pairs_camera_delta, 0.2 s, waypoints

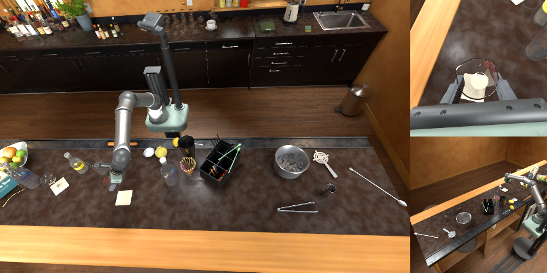R -483 242 1066, -47 67 58, -31 -74 60, 55. Base. Camera 2167, -7 -60 -80

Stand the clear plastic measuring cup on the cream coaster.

position x=+16 y=+41 z=+27 rotation rx=-0.2 ry=+0.1 rz=+0.4 grip=-3
